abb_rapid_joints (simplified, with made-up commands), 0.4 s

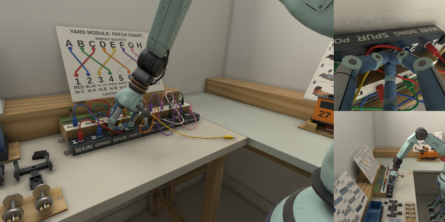R joints -2 39 101 61 31 -119, 544 136 54, 22 46 -86, 32 80 51, 1, tips 0 -8 145, 5 3 145, -9 7 147. Torso joints 271. Base. Camera -39 349 326, 76 -56 -33, -58 -81 4
MoveAbsJ [-2.4,38.9,101.1,60.6,30.6,-118.6], v10, fine, tool0;
g_MoveTo 1.1;
Set_thumb [0.0,-8.2,144.9];
Set_index [4.8,3.2,145.0];
Set_middle [-9.2,7.2,146.9];
Set_torso [271.1];
Set_base [0.0,0.0,0.0];

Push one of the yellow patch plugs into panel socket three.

MoveAbsJ [-5.4,36.0,108.7,79.7,19.8,-121.6], v200, fine, tool0;
g_MoveTo 0.0;
Set_thumb [0.0,-1.2,141.9];
Set_index [-4.2,-2.8,139.0];
Set_middle [3.8,-1.8,139.0];
